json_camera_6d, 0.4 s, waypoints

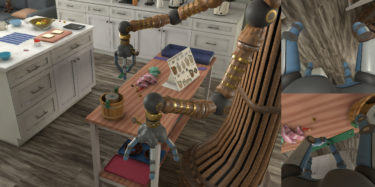R -102 -158 1951, -2 87 50, -100 0 -3, 20, tips 0 -19 180, 115 0 177, -1 21 181, -115 0 177. L 46 281 1304, -2 87 50, -1 -50 87, 195, tips 0 110 179, 110 0 179, 0 -110 179, -110 0 179. Base. Camera 1714, 2 -87 -50
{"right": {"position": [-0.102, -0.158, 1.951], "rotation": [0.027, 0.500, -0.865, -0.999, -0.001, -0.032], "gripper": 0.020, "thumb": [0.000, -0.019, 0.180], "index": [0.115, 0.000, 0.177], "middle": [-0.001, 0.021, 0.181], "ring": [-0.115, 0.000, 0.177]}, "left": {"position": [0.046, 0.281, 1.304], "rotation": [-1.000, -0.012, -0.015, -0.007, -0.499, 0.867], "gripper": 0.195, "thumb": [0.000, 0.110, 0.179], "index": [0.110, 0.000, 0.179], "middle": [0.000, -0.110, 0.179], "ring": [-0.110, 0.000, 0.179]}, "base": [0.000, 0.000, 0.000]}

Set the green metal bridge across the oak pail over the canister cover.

{"right": {"position": [-0.150, -0.092, 1.826], "rotation": [0.057, 0.504, -0.862, -0.998, 0.006, -0.062], "gripper": 0.005, "thumb": [0.000, -0.003, 0.172], "index": [0.115, 0.000, 0.177], "middle": [0.000, -0.003, 0.168], "ring": [-0.115, 0.000, 0.177]}, "left": {"position": [0.046, 0.281, 1.304], "rotation": [-1.000, -0.013, -0.016, -0.007, -0.500, 0.866], "gripper": 0.195, "thumb": [0.000, 0.110, 0.179], "index": [0.110, 0.000, 0.179], "middle": [0.000, -0.110, 0.179], "ring": [-0.110, 0.000, 0.179]}, "base": [0.000, 0.000, 0.000]}
